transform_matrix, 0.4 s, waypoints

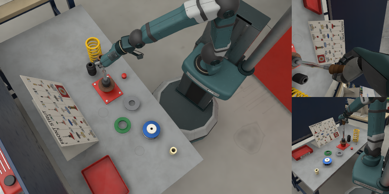R 448 -373 342, -2 -64 -77, 100 -3 0, 27, tips 15 23 124, 21 65 126, 4 64 125. Base. Camera 825 138 1372, -33 -21 -92, -64 77 6
matrix: 0.020 1.000 -0.016 0.448 0.767 -0.025 -0.642 -0.373 -0.642 0.001 -0.767 0.342; gripper: 0.027; thumb: 0.015 0.023 0.124; index: 0.021 0.065 0.126; middle: 0.004 0.064 0.125
base: 0.000 0.000 0.000

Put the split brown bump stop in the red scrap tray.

matrix: -0.048 0.998 0.043 0.489 0.766 0.064 -0.640 -0.344 -0.641 0.002 -0.767 0.337; gripper: 0.012; thumb: 0.016 0.039 0.120; index: 0.020 0.055 0.123; middle: 0.004 0.060 0.124
